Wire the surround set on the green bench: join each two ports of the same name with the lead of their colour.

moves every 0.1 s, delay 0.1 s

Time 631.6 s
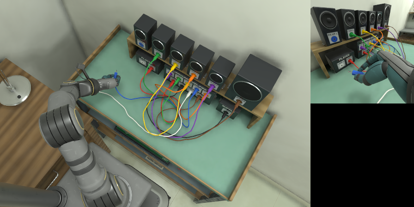C568 R460735376518568571597498477002t513528604i513549605m505538553e444650295

R523470518499525498500
R525473522499524498500
R527477526499521499500
R527485529500516499500
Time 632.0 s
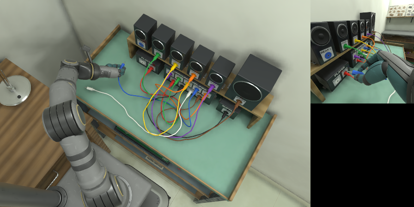C568 R468726382537569562588496452002t513528604i513549605m505538555e444654300

R526492530500510500500t501507498i501494498
R524498530t501509497i501492497m500500499
R522501528t501510497i501491497
R518502524t502511496i502490496m500500498
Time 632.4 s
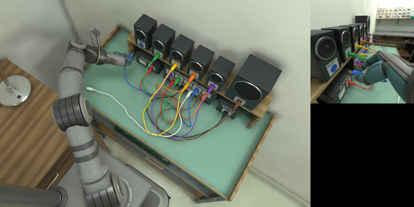C568 R476722391546569556580495440002t513528604i513549605m505538555e446662309

R514501518t501509497i501491497
R509500511t501508498i501492498
Rt500505499i500495499
R502499502m500500501
